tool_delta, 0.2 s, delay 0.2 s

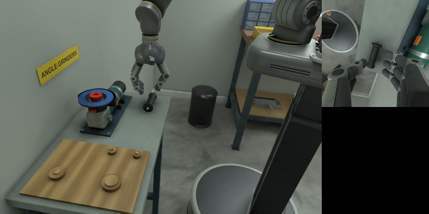R -29 414 814, 0 100 -1, -100 0 -6, 44, tips 0 -35 176, 30 32 178, 0 32 178, -30 32 178. Camera 512, 2 53 85, 100 -4 0

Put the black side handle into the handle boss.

R491492511497519525501t500500500i500500500m500500500r500501500
